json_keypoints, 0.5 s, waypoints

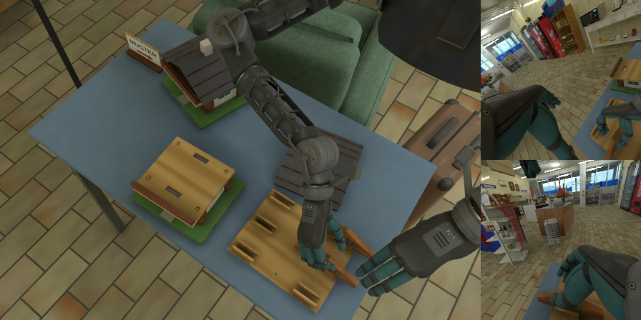R 547 29 102, 1 64 -77, 100 -1 0, 34, tips 15 22 125, 21 71 125, 4 71 125, -12 72 121. L 577 103 307, 3 -8 -100, -90 44 -6, 96, tips 15 12 123, 21 -106 124, 4 -106 125, -13 -107 122. Base. Camera 878 12 960, -41 -28 -87, -58 82 1
{"right": {"points": [545.7, -47.5, 194.5, 520.0, 29.8, 102.3, 574.0, 29.1, 102.5], "thumb": [15.2, 22.3, 124.6], "index": [20.7, 71.3, 125.0], "middle": [3.8, 71.4, 125.3], "ring": [-12.3, 71.6, 121.1]}, "left": {"points": [574.0, 112.8, 426.9, 525.2, 128.4, 303.9, 629.2, 77.6, 310.8], "thumb": [15.0, 12.0, 123.1], "index": [21.1, -105.6, 124.2], "middle": [4.0, -106.2, 125.3], "ring": [-12.6, -106.9, 121.5]}, "base": [0.0, 0.0, 0.000]}

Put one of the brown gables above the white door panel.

{"right": {"points": [546.1, -47.8, 167.9, 526.1, 29.4, 75.7, 568.5, 28.9, 75.8], "thumb": [15.3, 29.8, 124.6], "index": [20.7, 66.0, 125.1], "middle": [3.8, 64.3, 125.4], "ring": [-12.3, 66.2, 121.1]}, "left": {"points": [574.1, 112.9, 426.9, 525.3, 128.6, 303.9, 629.3, 77.7, 310.9]}, "base": [-0.2, 0.0, 0.000]}
